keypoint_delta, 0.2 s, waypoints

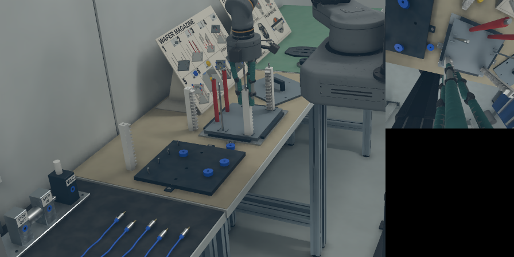R 93 718 1596, 0 100 -1, -53 1 85, 26. Base. Camera 841, -5 45 89, 99 10 0

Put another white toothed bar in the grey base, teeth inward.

R500500500511500483489500517 B500500500
